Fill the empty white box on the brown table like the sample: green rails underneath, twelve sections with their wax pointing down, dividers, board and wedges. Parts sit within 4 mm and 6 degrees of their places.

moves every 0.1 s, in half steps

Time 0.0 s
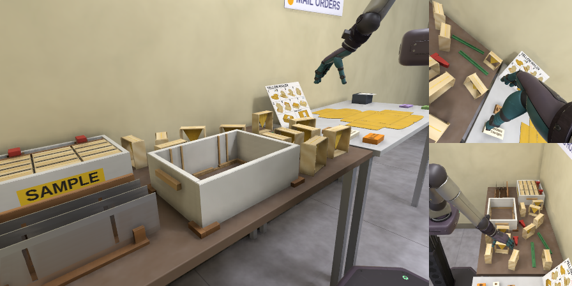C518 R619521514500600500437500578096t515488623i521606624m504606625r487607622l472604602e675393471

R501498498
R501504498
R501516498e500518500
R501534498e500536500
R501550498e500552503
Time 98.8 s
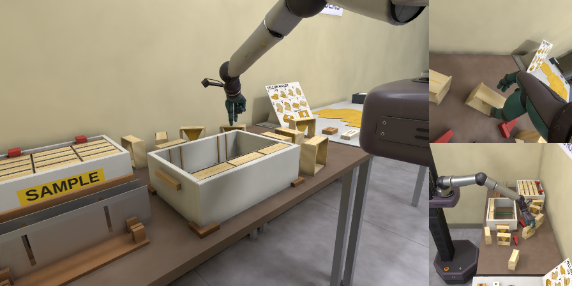C518 R516557506501600503523497597047t515516625i524578625m506578626r490540566l479539560e557462415

hold
hold
R501516498
R500528500503498500500
R500526500
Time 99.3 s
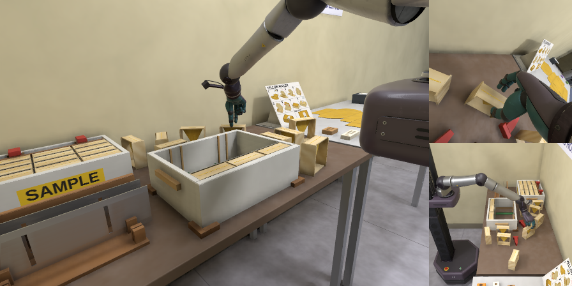C518 R516559507501600503523497597047t515516625i524578625m506578626r490540566l479539560e557463415

R500512500
hold
hold
hold
R501500498
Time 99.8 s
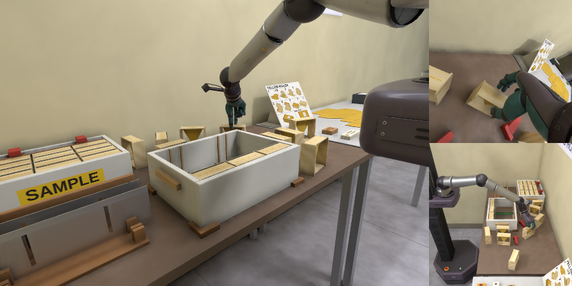C518 R515561507501600504523496597047t515516625i524578625m506578626r490540566l479539560e556464415

hold
hold
hold
Rt500505500i500495500m500495500
hold
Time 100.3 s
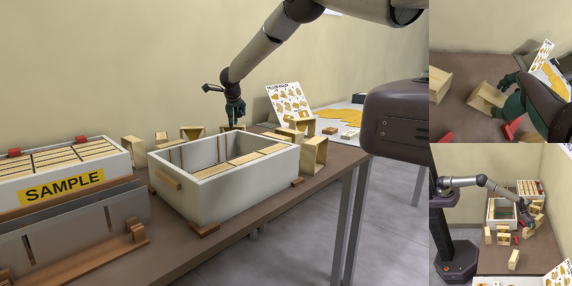C518 R515561507501600504523496597042t515518625i524576625m506575626r490540566l479539560e556465415

Rt500505500i500495500m500494500
Rt500505500i500495500m500494500
Ri500495500m500494500
Rt500501500i500499500m500499500
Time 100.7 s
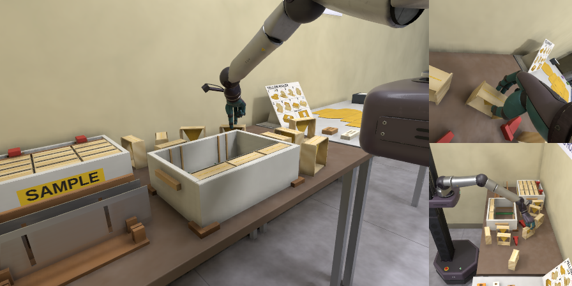C518 R515561507501600504523496597036t515520625i524571626m507571626r490540566l479539560e556465415

Rt500506499i500499500m500498499l500500499
Rt500511498i500497499m500496498r500500498l501500497
Rt501513497i499495499m500494498r500500497
Rr500500497
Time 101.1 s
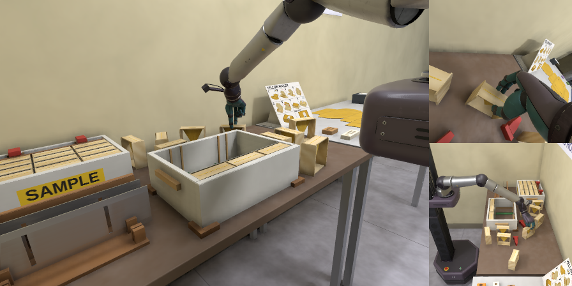C518 R515561507501600504523496597034t515522624i524571625m507571626r490540563l479539557e556465415

Rt501513498i499494499m499492498r500500497l501500497
Rr500500497
Rr500500497
Rt501513497m500493498r500500497l500500498
hold
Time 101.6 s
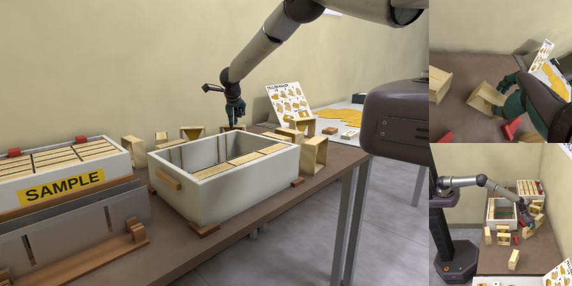C518 R515561507501600504523496597034t515521625i523571625m506571626r490540560l479539554e556465415

R501482498r500501498l500501498e497492497
R501456498e501472493
R501418498e506448490
R502384494r500501499l500501499
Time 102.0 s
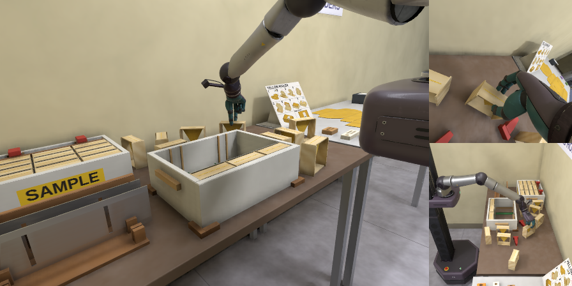C518 R515555507501600504523496597034t515521624i523571625m506571626r490540558l479540552e556460414

R504364480
R507358456
R510376421498494499500t500513498r499501499l500501499
R514406388500482494500
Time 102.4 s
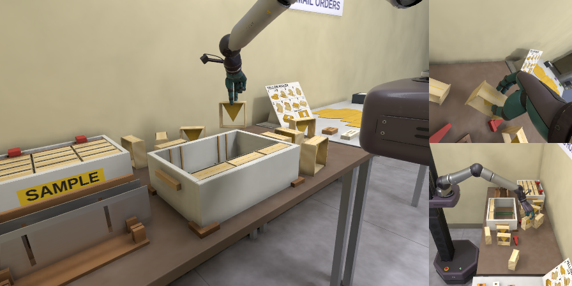C518 R516532501501600504522496597034t515521624i523571625m506571626r490541557l478541551e561441408

R518444360499466492500e531372418
R520472345501452490500r500502499
R521490338500444487500
R521498338502438486500
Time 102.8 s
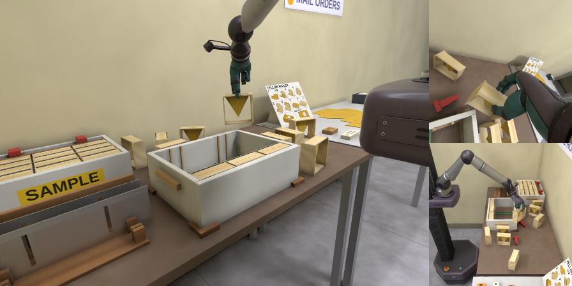C518 R519525476505600506497494600034t515521625i523571625m506571626r490543556l478542551e566420393

R522502337502436486500
R520502335502434486500
R521502338499438486500
R520502348499442486500
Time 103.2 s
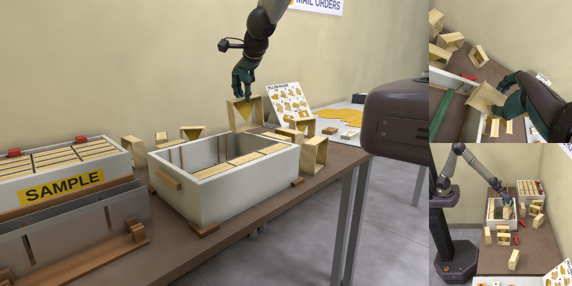C518 R522525449510599511460494591034t515521625i523571625m506571626r490543556l478542551e570407378

R519504368499452489500
R515504397499464492500
R510504430498478496500
R507502464
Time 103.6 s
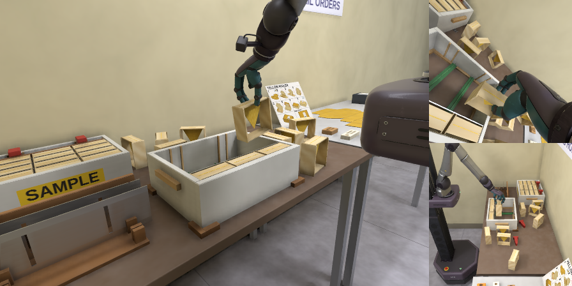C518 R524525430513598514439496579034t515521625i523571625m506571626r490543556l478542551e574402370

R505500485
hold
hold
R500514500501498498500
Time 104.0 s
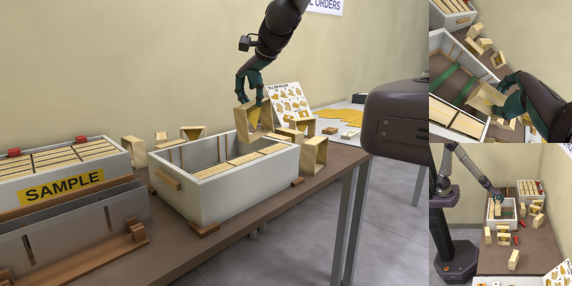C518 R524525428513598514438497579034t515521625i523571625m506571626r490543556l478542551e575402369

R500532500501496498500
R502556501501496498500
R503572503
R506586502
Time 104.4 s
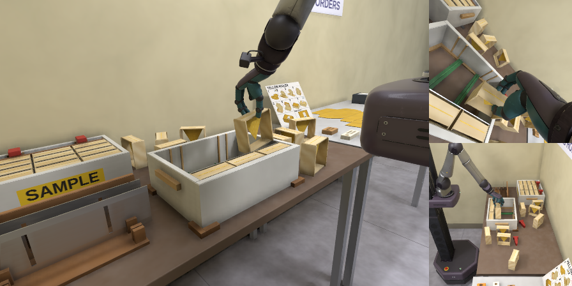C518 R524535429514598515437497577034t515521625i523571625m506571626r490543556l478542551e574406378

R507590504
R507586504e503570592
R507576504e503566579
R504558501e502554559
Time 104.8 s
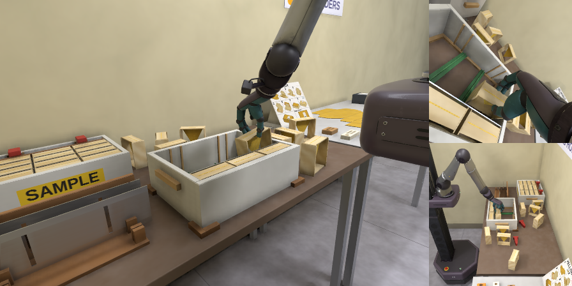C518 R525550430514598515437497577034t515521625i523571625m506571626r490543556l478542551e574418394

R504542501499500502500
R507528504493500505500
R515518510484500510500
R519512514478500513500
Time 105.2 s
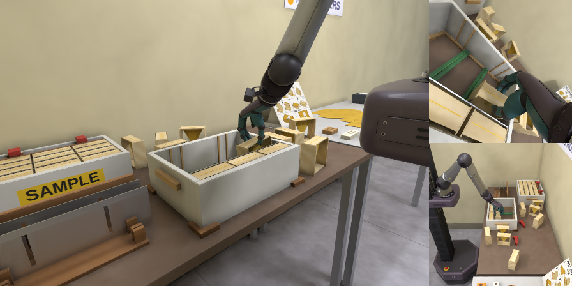C518 R527555431511599509437500577034t515521625i523571625m506571626r490543556l478542551e577424400

R523510517475502513500
R517508514475502505500
R511506512474502499500
R503502508
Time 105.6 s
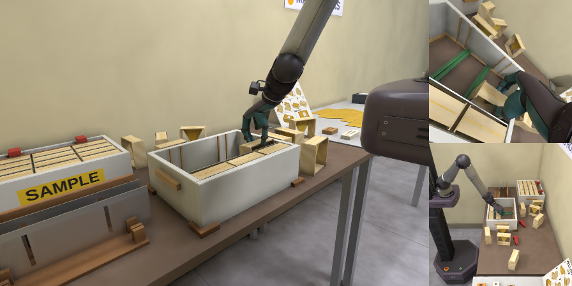C518 R529557433508600494437509577034t515521625i523571625m506571626r490543556l478542551e581424401

R502502501490500499500
hold
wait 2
R501498498t500510498i500496499m500495498
Rt500503500i500498500m500498500
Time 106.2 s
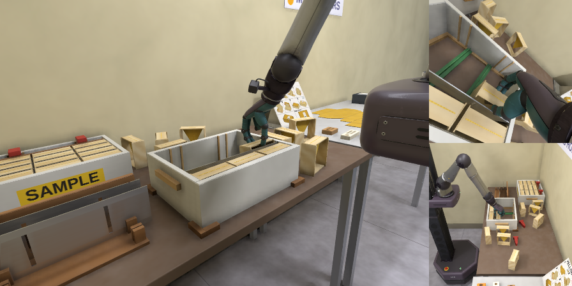C518 R529557433508599492437511577034t515521625i523571625m506571626r490543556l478542551e580423401

R503496500t500499500i500501500m500501500
Rt500497500i500503500m500503500
Rt500496500i500505500m500504500
hold
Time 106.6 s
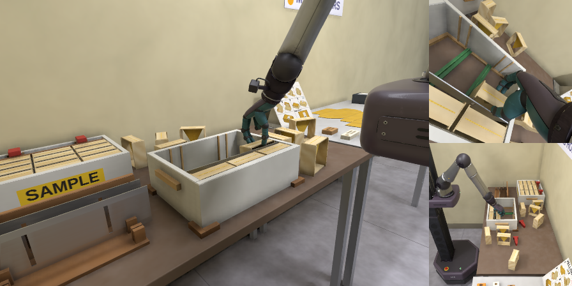C518 R529557433508599492437511577040t515518625i524574625m506573626r490543556l478542551e580423400

Ri500501500m500502500
hold
hold
R501496498500502500500i500501500m500501500
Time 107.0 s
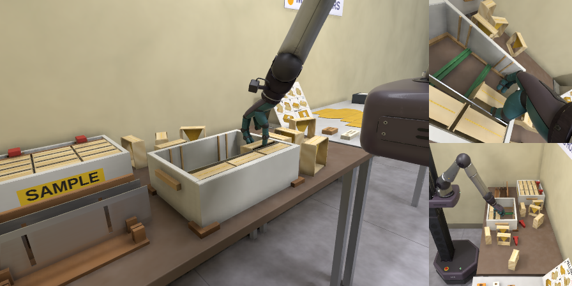C518 R529557433508599492437511577044t515516625i524575625m506575626r490543556l478542551e580423400

R506486505503514500500t500498500i500502500m500503500r500498504l500498504
R514474512503528500500t500499500r500499503l500499503
R525468527506546500500r500498507l501498506
R535468538506558500500t500501499i500501500r500499504l500500503
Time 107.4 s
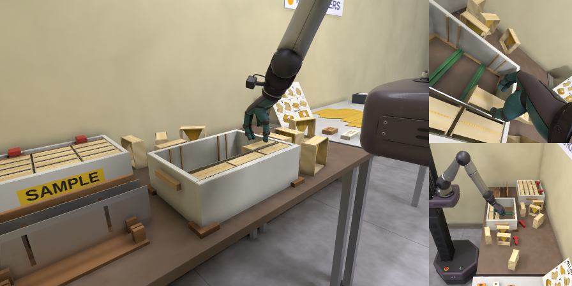C518 R531554435507599492449510585047t515515625i524577625m507578626r490542560l478540555e576420396

R543476548506568500500r500500504l500500503e448480463
R545482549506572500500r500500502l500500502
R546488550507572498500r500500502
R546490548508572499500
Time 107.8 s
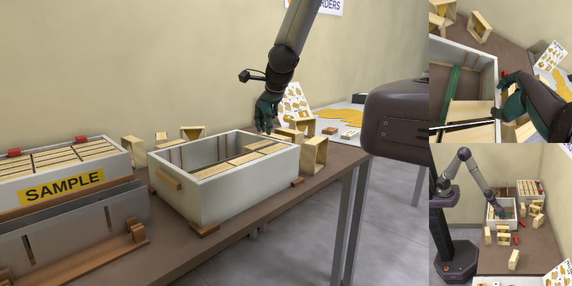C518 R538550444503600493488507599047t515516624i524578625m506578626r490541564l478540558e567417391

R546494548508572497500r500500501l501500501e469512502
R545496546507574498500r500499501
R545498546507574498500
R545500546507574498500r500499501l500499501
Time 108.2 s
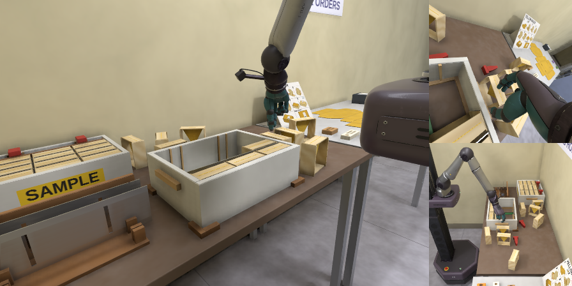C518 R546549452502600497531503595047t515516624i524578625m506578626r490540565l479540559e563419392

R546500548507572498500
R546500550507572498500
R549502553507572498500
R553506559507570498500
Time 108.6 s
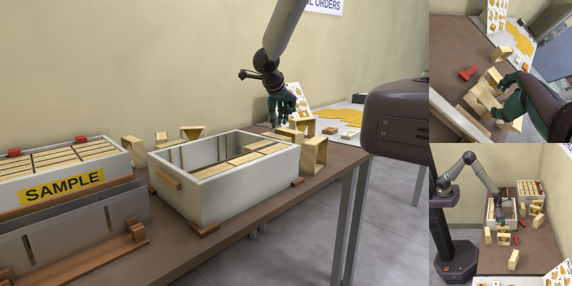C518 R554550461502600500568499573047t515516624i524578625m506578626r490540566l479539560e563425397

R563512570506554500500
R570522579504536501500
R563532570
R545540549
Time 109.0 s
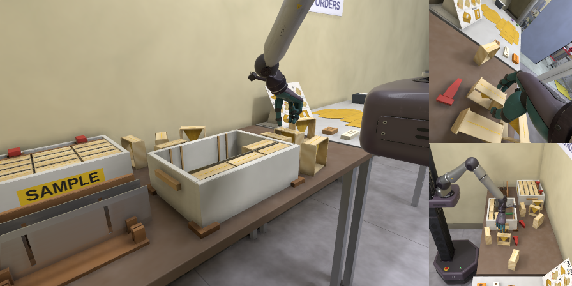C518 R564553474502600502585497553047t515516624i524578625m506578626r490540566l479539560e566434405

R525530527
hold
hold
hold
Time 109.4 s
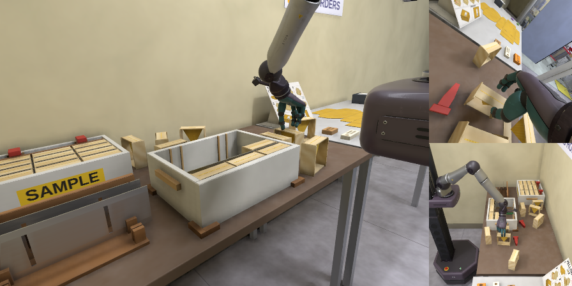C518 R567557477502600502585497553047t515516624i524578625m506578626r490540566l479539560e567438408

hold
R500514500498500499500
R500528500
R500528500498502499500
hold
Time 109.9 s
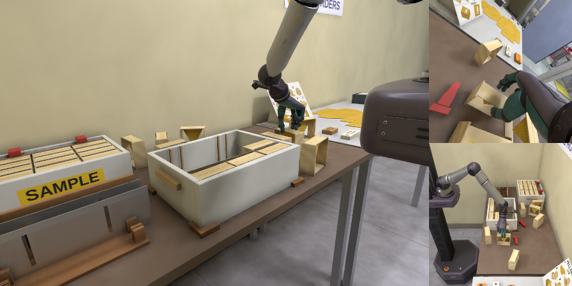C518 R567561478503600501585497553047t515516624i524578625m506578626r490540566l479539560e566440410

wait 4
R501500498
hold
hold
hold
Rt500505500i500495500m500494499
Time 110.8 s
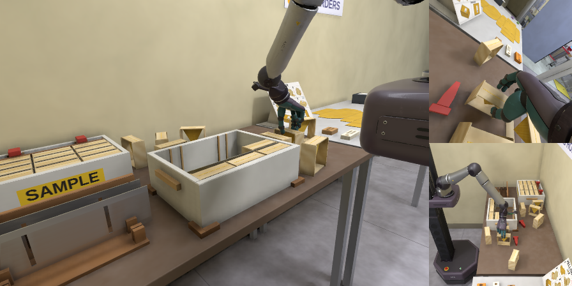C518 R567561478503600501585497552047t515516624i524578625m506578626r490540566l479539560e566441410

hold
Ri500495500m500494500
Rt500503500i500495500m500495500
Rt500499500i500495500m500498500
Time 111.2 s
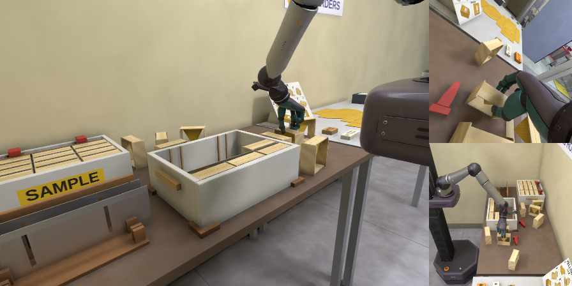C518 R567561478503600501585497552036t515520624i524571626m507571625r490540566l479539560e566441410

Ri500499500
Rt500505499i500499499m500498499r500500499l500500499
Rt500511498i500498499m500496499r500500497l501500498
Rt501513498i499496499m500495499l501500497
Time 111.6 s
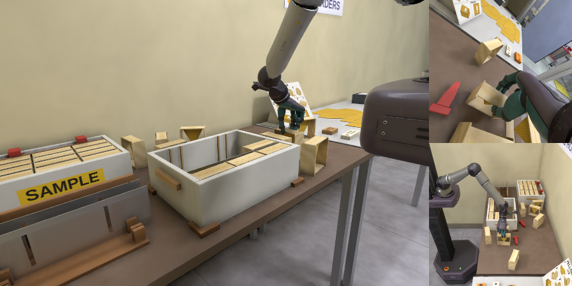C518 R567561478503600501585497552035t515521624i524571625m507571625r490540564l479539558e566441410

Ri499495499r500500497
Ri499494499m499494498r500500497l501500497
Rm499493498r500500497
Rr500500497l500500498
Rr500500497l500500498
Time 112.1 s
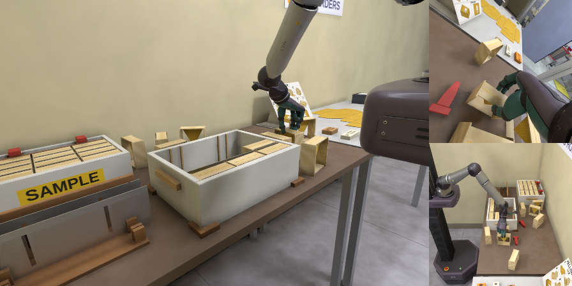C518 R567561478503600501585497552034t515521624i523571625m506571625r490540560l479539555e566441410

hold
Rt500511498m500494498r500501498l500501498
R501494498
R501468498
R500436497r499501499l500501499e507458477
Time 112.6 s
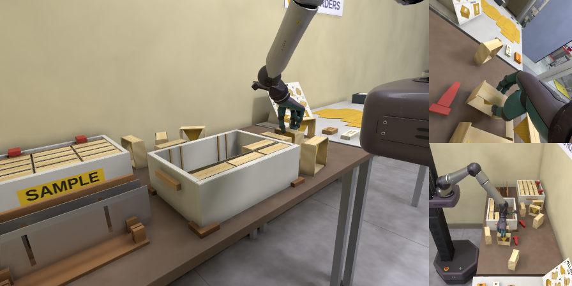C518 R567560478503600501585497552034t515521624i523571625m506570625r491540558l479540552e567440410

R498396496e514434462
R494368492
R477358475r500501499l500501499
R455364454500496500500
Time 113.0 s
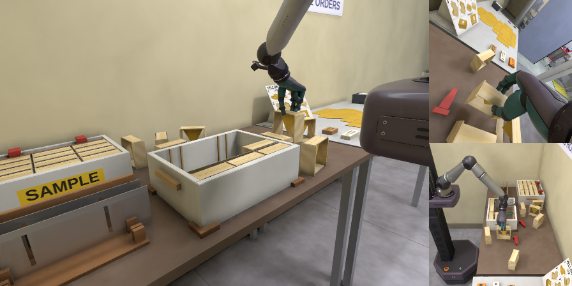C518 R566540477503600502585497552034t515521624i523571625m506570625r490541557l478541552e569427402

R428394427502484501500
R407428406500470503500i500495499r500502499
R397464396500452506500
R396484394501440508500
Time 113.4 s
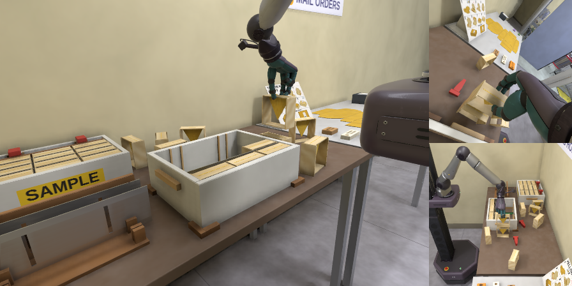C518 R551526463501600503576497565034t515521624i524571625m506570625r490543556l478541551e569415388

R402496397501432508500
R403498401499430510500e497462439
R408500405499428510500
R410498409501428511500
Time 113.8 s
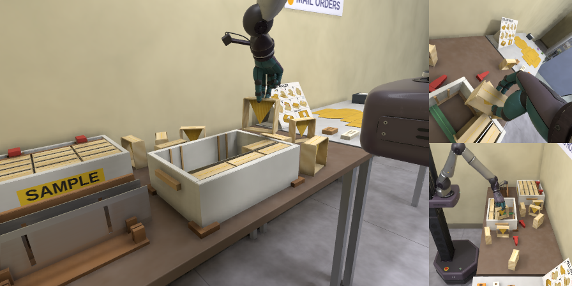C518 R534525446495600502544500590034t515521624i524571625m506570625r490543556l478541551e569407378

R414498410501428511500
R414498410501430511500
R413500411501430508500
R411500410502430510500
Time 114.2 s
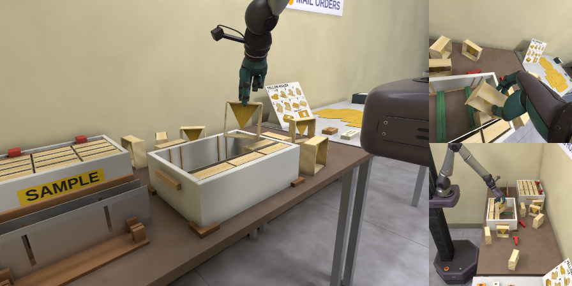C518 R518525431489599500503501600034t515521624i524571625m506570625r490543556l478541551e569404371

R410500409501430511500
R407498406501430511500
R408498405499432510500
R410498409501436508500
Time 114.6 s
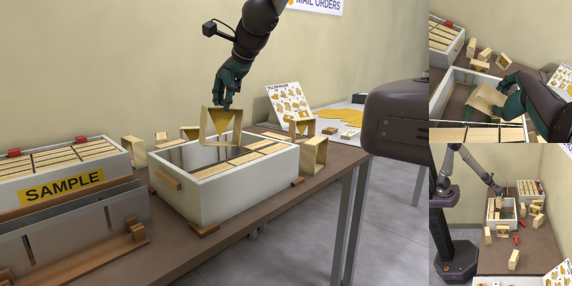C518 R501525415484599495462499592034t515521624i524571625m506570625r490543556l478541551e568403369

R422498422499450507500
R440498441500464506500
R465498464499478504500
R486498483500490503500
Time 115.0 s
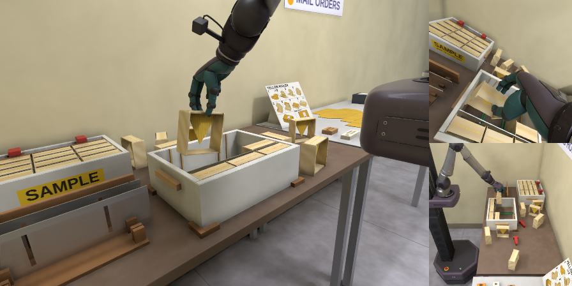C518 R489526403484598491440497580034t515521624i524571625m506570625r490543556l478541551e567405372

hold
R501496498
hold
hold
hold
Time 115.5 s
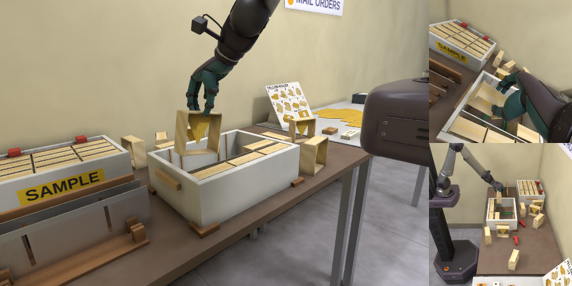C518 R489525403483598491439497579034t515521624i524571625m506570625r490543556l478541551e567405372

hold
hold
R504498501
hold
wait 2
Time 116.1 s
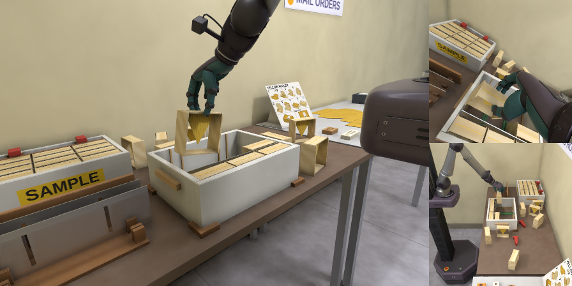C518 R489525403483598491439497579034t515521624i524571625m506570625r490543556l478541551e567405372

R503516503499498502500
R502534504
R500558506e498548582
R499574502
